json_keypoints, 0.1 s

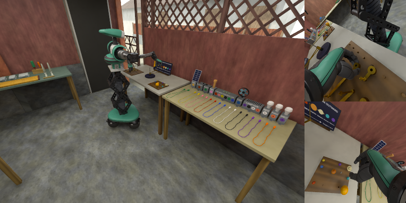R 500 -316 1071, 0 0 -100, 100 2 0, 20, tips 15 22 125, 15 72 125, 6 43 74, -10 40 66, -21 39 60. L 269 394 824, -3 -4 -100, 6 100 -4, 15, tips 15 -33 124, 24 -63 125, 6 -63 125, -10 -41 62, -21 -40 56. Base. Camera -320 -1976 1659, 34 78 -53, 92 -40 -1
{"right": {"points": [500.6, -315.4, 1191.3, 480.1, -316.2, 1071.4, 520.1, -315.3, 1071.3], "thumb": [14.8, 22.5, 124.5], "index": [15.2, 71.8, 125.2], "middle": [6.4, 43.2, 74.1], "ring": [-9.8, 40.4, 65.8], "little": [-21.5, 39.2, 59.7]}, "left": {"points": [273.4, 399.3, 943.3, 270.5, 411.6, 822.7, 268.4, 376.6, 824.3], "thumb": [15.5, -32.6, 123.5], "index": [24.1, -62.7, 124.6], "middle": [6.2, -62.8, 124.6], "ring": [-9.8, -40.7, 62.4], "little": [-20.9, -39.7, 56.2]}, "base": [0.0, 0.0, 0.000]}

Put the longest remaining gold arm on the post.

{"right": {"points": [500.5, -315.5, 1191.4, 480.0, -316.3, 1071.4, 520.1, -315.4, 1071.3], "thumb": [15.0, 23.0, 124.5], "index": [15.1, 72.2, 125.5], "middle": [6.3, 43.3, 74.6], "ring": [-9.9, 40.6, 65.5], "little": [-21.0, 39.2, 59.2]}, "left": {"points": [273.4, 399.2, 943.5, 270.1, 404.3, 823.2, 268.9, 383.9, 824.1], "thumb": [16.5, -52.6, 116.5], "index": [21.9, -52.8, 121.6], "middle": [5.3, -52.1, 119.9], "ring": [-9.8, -40.7, 59.4], "little": [-20.9, -39.7, 54.7]}, "base": [0.1, 0.1, 0.000]}
